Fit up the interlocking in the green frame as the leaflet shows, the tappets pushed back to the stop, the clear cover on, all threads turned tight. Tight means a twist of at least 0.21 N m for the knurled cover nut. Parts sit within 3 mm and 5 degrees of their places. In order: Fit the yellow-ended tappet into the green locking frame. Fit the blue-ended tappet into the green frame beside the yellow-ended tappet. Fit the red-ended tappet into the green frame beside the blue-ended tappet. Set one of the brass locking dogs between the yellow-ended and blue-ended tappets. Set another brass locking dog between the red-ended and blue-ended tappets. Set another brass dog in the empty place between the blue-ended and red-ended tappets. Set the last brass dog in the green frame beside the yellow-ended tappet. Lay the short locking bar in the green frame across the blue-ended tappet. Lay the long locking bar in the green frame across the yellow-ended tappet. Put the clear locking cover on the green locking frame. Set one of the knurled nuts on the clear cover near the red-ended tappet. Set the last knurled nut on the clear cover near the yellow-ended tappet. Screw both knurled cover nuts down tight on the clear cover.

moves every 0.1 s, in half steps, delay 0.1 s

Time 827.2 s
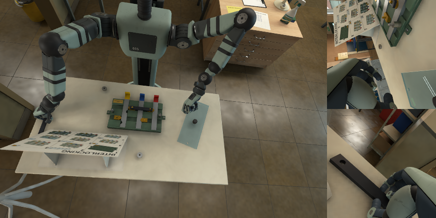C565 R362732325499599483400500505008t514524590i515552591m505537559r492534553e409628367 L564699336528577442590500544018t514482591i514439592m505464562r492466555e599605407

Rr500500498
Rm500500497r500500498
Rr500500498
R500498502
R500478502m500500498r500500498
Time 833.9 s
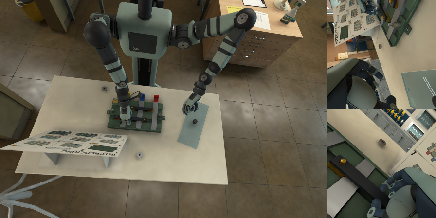C565 R479725331519598500496501400008t514524591i515552592m505538553r492536547e453612370 L564699336528577442590500544030t514489599i514428602m504463578r492466555e599605407

Lt499518501i505488500m501456519
Lm501469505
Li502499500m500485500
Li501499500
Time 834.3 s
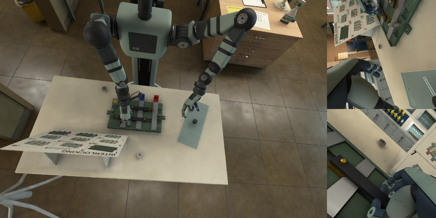C565 R479725331519598500496501400008t514524591i515552592m505538553r492536547e453612370 L564699336528577442590500544081t513510603i519412604m505415606r492466555e599605407

hold
hold
Rt501506498i502493497 L506498502t500492502i500503501m500502500
Rt500501500i500499500 L516498504t500489502i500506501m500506500e492492498
R498498502t500499500i500501500 L526498503502500502500t500486501i500509501m500509500e484484494
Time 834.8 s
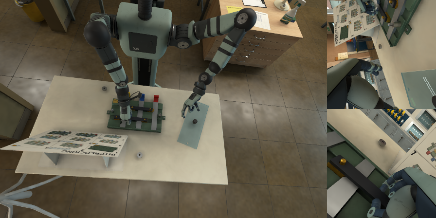C565 R479725331519598500496501400008t514524591i515552592m505538553r492536547e453612370 L565699336528577442590500544081t513510603i520411604m505411606r492466555e599605408

R498492502 L532502503504502502500t500488500i500510500m500511500e482484488
R490474500498496502500t500499500i500501500 L530514503t500490500i500510500m500511500e491498478
R476454497498490506500t500498500i500501500 L526530503502500500500t500496500i500510500m500511500e499514468
R448438487496480516500t499496500i499505500m500499502r500499502 L522542505t500495500i500510500m500511500e505524460
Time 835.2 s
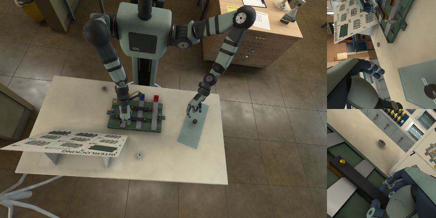C565 R478722330518598500498500400010t515523591i515554592m505538553r492536547e451608372 L572702336527578444590500543056t513493605i520425605m505424606r492466555e597604404

R422426482497468526500t499494500i499507499m500499505r500499504 L516546504t500496500i500504500m500505500e505530456
R407420478495462530500t499497500m500498506r500500505 L512542504t499500500m500501500e505532456
R403424478493460532500m500499506r500499505 L510538502500500500500t500495500i500502500m500502500
R403440480489456536500i500501500m500500505r500499504 L508532504t500500499i500501500
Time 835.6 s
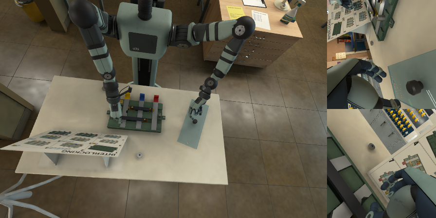C565 R464709327503600500517499401018t514518591i514560591m505536557r492535550e441598379 L575710336527578444590500543046t513490605i520431605m505431606r492466555e597608397

R404458484485450538500r500499504 L506526504t500498500
R400478495479444541500 L502520502t500491499i500506500m500505499r500500499
R396494507475440541500 L500514502t500499500i500501500m500500499r500500501
R395502529471442539500 L498506502t500501500m500499500
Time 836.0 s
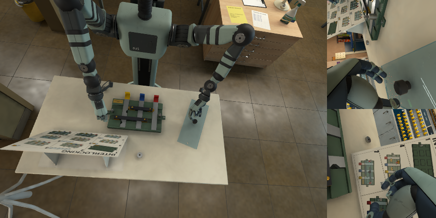C565 R440699323475595482555498416018t513518591i514561591m505536562r492534555e425593387 L577717336527579444590500543037t513485604i520435606m505435605r492466555e601615394

R397504547469446535500e415512524 Lr500500501
R408504562473454527500e423514528
R420500570477464521500e411518542
R442500564482474514500e413520548
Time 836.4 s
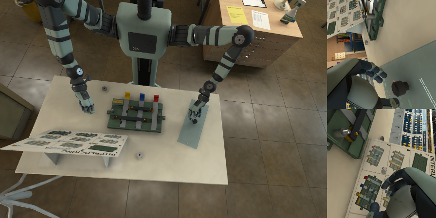C565 R422700331467584457579499438018t513518591i514561591m505536562r492534555e411595392 L577717336527579444590500543041t513487604i520434606m505434605r492466556e601615394

R459500549488482508500e437518542
R477500527494490504500
R492500510 L500500500
hold
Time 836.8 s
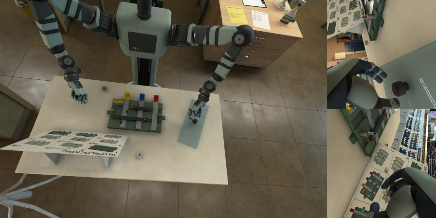C565 R413699341469577444587499450018t513518591i514561591m505536562r492534555e398598401 L576717337527579444590500543042t513488604i520433606m505433605r492466556e601615394

hold
hold
hold
L498498504
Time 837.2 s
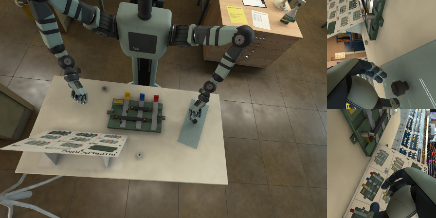C565 R413700341468577445587500450018t513518591i514561591m505536562r492534555e398598401 L577717336527579444590500543042t513488604i520433606m505433605r492466556e601615394

L496498502
L496498502
hold
hold
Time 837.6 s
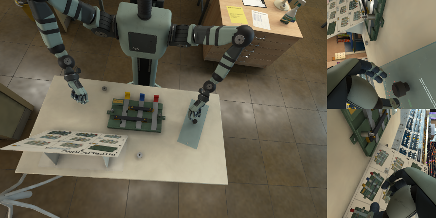C565 R413700341468577445587500450018t513518591i514561591m505536562r492534555e398598401 L576717336527579444590500543042t513488604i520433606m505433605r492466556e601615394

L504510494502502500500
L508522486502504500500
L508530484
L506528490
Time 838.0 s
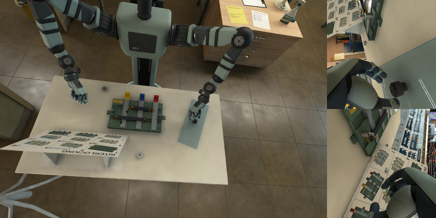C565 R413700341468577445587500450018t513518591i514561591m505536562r492534555e398598401 L577719335526579445591499542042t513488604i520433606m505433605r492466556e601617393

L504516498
L500504502
hold
Lt500498500i500502500m500502500
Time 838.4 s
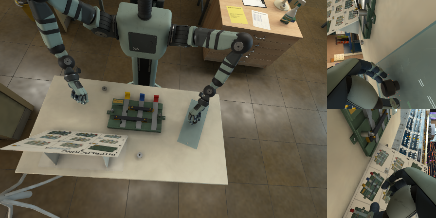C565 R413700341468577445587500450018t513518591i514561591m505536562r492534555e398598401 L577723333526579445591499541042t513488604i520433606m505433605r492466556e602621391

Lt500494500i500505500m500505500
Lm500505500
Lt500495500i500505500m500505500
Lt500496500i500506500m500505500
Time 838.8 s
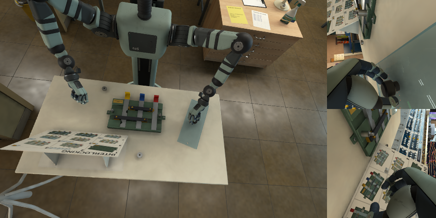C565 R413700341468577445587500450018t513518591i514561591m505536562r492534555e398598401 L577723333526579445591499541033t513483604i520438606m505438605r492466556e602621391

Lt500496500i500506500m500505500
Lt500496500i500506500m500505500
Lt500496500i500506500m500505500
Lt500497499i500503499m500502499
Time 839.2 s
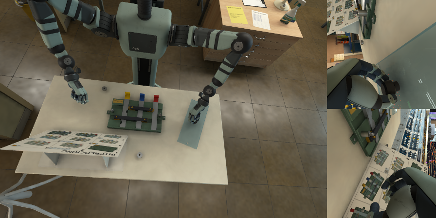C565 R413700341468577445587500450018t513518591i514561591m505536562r492534555e398598401 L577723333526579445591499541024t513480605i520444606m505443606r492466556e602621391

Lt501488497i499506498m500505498r500500498
Lt502479493i499510496m500509496
Lt502477492i498511496m500510495r500500497
Lt502477492i498512496m500511495
Lt502478493m500511496r500500498
Lr500500498
Lr500500498
hold
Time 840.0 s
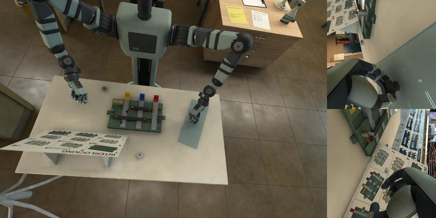C565 R413700341468577445587500450018t513518591i514561591m505536562r492534555e398598401 L577723333526579445591499541021t513478604i520445605m506444605r492466552e602621391

L498496502r500500498
L490480502500502500500
L476460505498508500500
L444442505498520500500r500499498
L414436510500530500500
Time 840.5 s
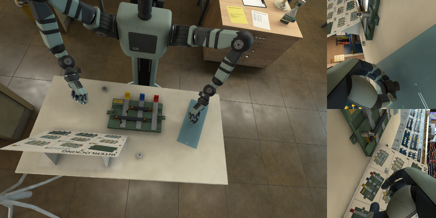C565 R413700341468577445587500450018t513518591i514561591m505536562r492534555e398598401 L575720333524579444592500539021t513478604i520445605m506444605r492466550e601618391

L398438511500536500500
L392444511500540500500
L390458511498544500500r500499499
L388472511498548500500
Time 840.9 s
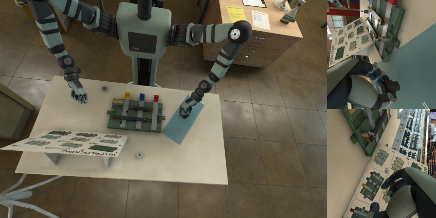C565 R413700341468577445587500450018t513518591i514561591m505536562r492534555e398598401 L555708335510579440599499515021t513478604i520445605m506445605r492465548e591607390

L386486511500552500500
L382492511500556500500
L382496511500556500500
L382496511500556500500
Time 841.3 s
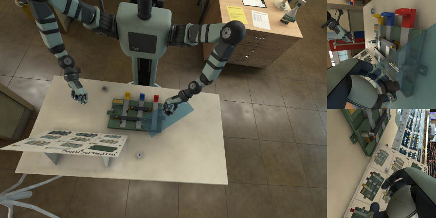C565 R413700341468577445587500450018t513518591i514561591m505536562r492534555e398598401 L530705337487579440598499478021t513478604i520445605m506445605r492464547e580604382

L382496509500554502500
L384496509498552502500
L392496509498544500500
L408498508500534500500
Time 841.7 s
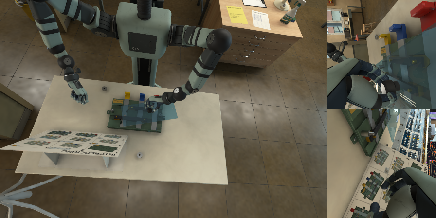C565 R413700341468577445587500450018t513518591i514561591m505536562r492534555e398598401 L504705339465579450581499442021t513478604i520445605m506445605r492464547e565606372

L436502508500522500500
L462506505500514502500
L486504502
hold
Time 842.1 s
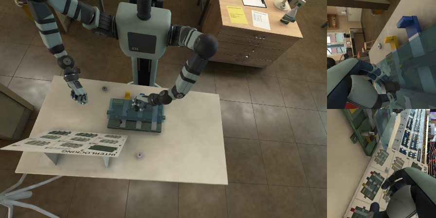C565 R413700341468577445587500450018t513518591i514561591m505536562r492534555e398598401 L489706341456579457569499428021t513478604i520445605m506445605r492464547e554609367

L504498502498500500500
hold
hold
L502504502502502496500
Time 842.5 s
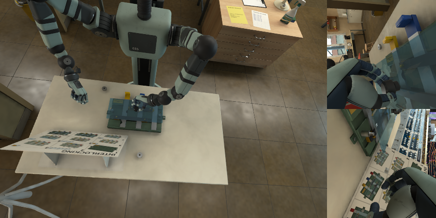C565 R413700341468577445587500450018t513518591i514561591m505536562r492534555e398598401 L488706341456579458568499427021t513478604i520445605m506445605r492464547e554610366

L504508500504504492500
L502506502504504494500
hold
hold
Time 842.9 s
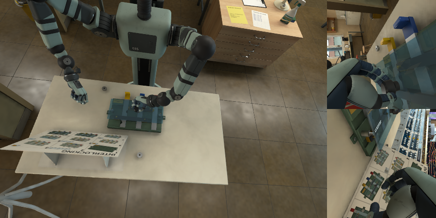C565 R413700341468577445587500450018t513518591i514561591m505536562r492534555e398598401 L489708340458581460567498426021t513478604i520445605m506445605r492464547e552610366

hold
hold
L504498502
L506498500
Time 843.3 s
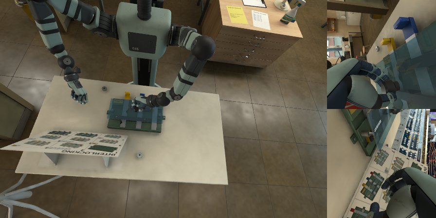C565 R413700341468577445587500450018t513518591i514561591m505536562r492534555e398598401 L489708341458582460567498425021t513478604i520445605m506445605r492464547e552610366

hold
hold
L502498504
hold
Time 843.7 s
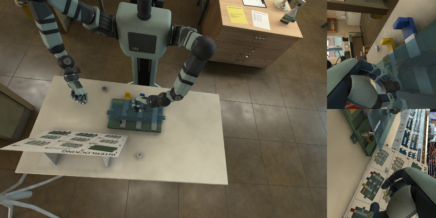C565 R413700341468577445587500450018t513518591i514561591m505536562r492534555e398598401 L489708340458582460567498425021t513478604i520445605m506445605r492464547e552610366

hold
L500500504
L498504504
L498508504t500478492i499511497m499511495
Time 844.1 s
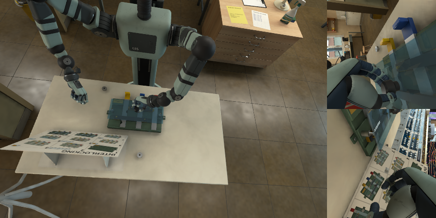C565 R413700341468577445587500450018t513518591i514561591m505536562r492534555e398598401 L489708341458581460567498425021t513478604i520445605m506445605r492464547e552611365

L500508502
L502508502
L502508502
L502508502
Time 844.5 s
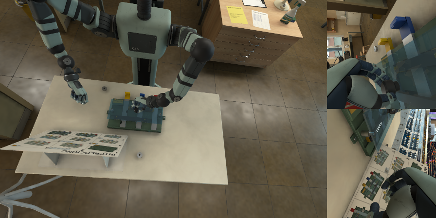C565 R413700341468577445587500450018t513518591i514561591m505536562r492534555e398598401 L489710341458582460567498425021t513478604i521445605m505444605r492464547e552612364

L502508502
L502508504
L502508504
hold
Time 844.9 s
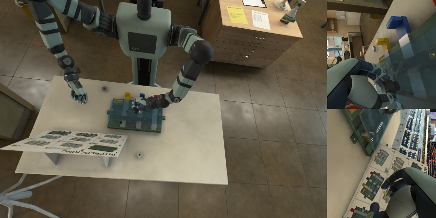C565 R413700341468577445587500450018t513518591i514561591m505536562r492534555e398598401 L489713341458581460567498425021t513478604i521445605m505444605r492464547e551614363

L502502502
hold
hold
L502498502
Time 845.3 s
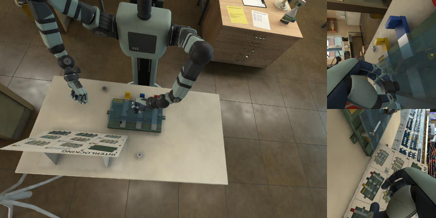C565 R413700341468577445587500450018t513518591i514561591m505536562r492534555e398598401 L489713341458581460567498425021t512478604i521445605m505445605r492464547e551614363

hold
hold
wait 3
Lt501485496i499507498m500507497
L502498502t500497500i500502500m500502500
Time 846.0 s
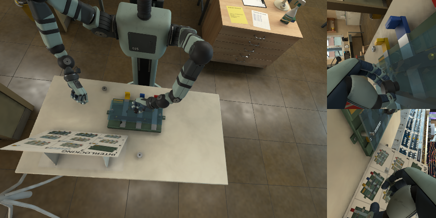C565 R413700341468577445587500450018t513518591i514561591m505536562r492534555e398598401 L489713341458581460567498425021t513478604i521445605m505444605r492464547e551614363

L502496502t500501500i500499500m500499500
L502492504
L502474504t500500499i500499500m500499500
L502456504502494500500t500499500i500501500m500501500
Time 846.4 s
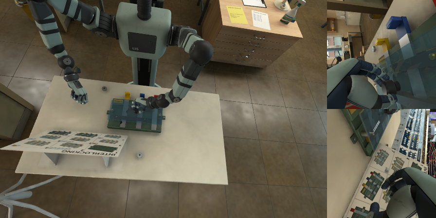C565 R413700341468577445587500450018t513518591i514561591m505536562r492534555e398598401 L489712341458582460567498425025t513480604i521443605m505443605r492464547e551614363

L504454506506472496500t500501500i500498500m500498500
L508466508512448492500t500505500i500494500m500494500r500501503
L510480502518434492500t500508500i499491500m500491500r500502505
L510490492522430491500t500506500r500502505
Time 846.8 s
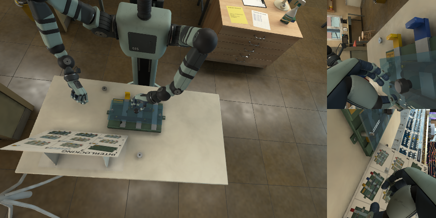C565 R413700341468577445587500450018t513518591i514561591m505536562r492534555e398598401 L490704341472585456583499445030t513482604i521440606m505440605r492465548e552605369

L507496480522428493500r500501505
L509498474522426497500r500500504
L509498468522426501500
L509498460522428503500
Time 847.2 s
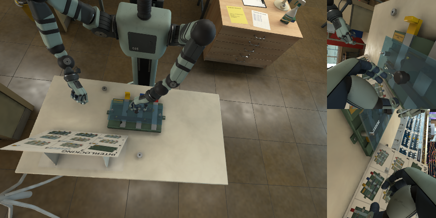C565 R413700341468577445587500450018t513518591i514561591m505536562r492534555e398598401 L493704337497593463600501495040t513487604i520434606m505434605r492466555e549600374

L509500450522430505500
L508504440522432507500
L510514426518438508500
L510522414516442510500
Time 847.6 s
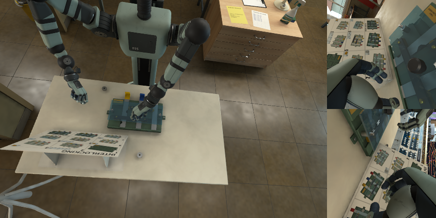C565 R413700341468577445587500450018t513518591i514561591m505536562r492534555e398598401 L494705325508598480590501544040t513487604i520434606m505434605r492466555e544600374

L511530400514448510500
L511534390510452510500
L513538384508454510500
L513540388508454512500
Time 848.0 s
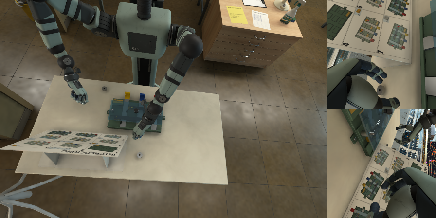C565 R413700341468577445587500450018t513518591i514561591m505536562r492534555e398598401 L496711304507599493567501574040t513487604i520434606m505434605r492466555e540610366

L511536396508458510500
L510532412506466508500
L507530444502478506500
L505528472500488504500
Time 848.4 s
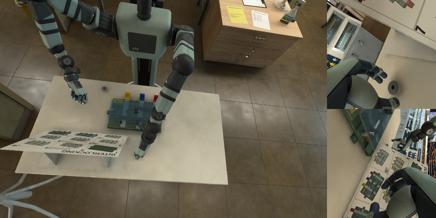C565 R413700341468577445587500450018t513518591i514561591m505536562r492534555e398598401 L497719283501600500544499590040t513487604i520434606m505434605r492466555e537628357

L504516492
hold
hold
L498510500
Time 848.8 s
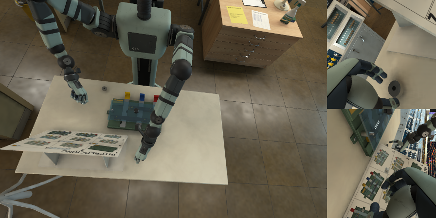C565 R413700341468577445587500450018t513518591i514561591m505536562r492534555e398598401 L497722281500600500541500591040t513487604i520434606m505434605r492466555e536633355

L496522498498498500500
L498526500
L502522502
hold
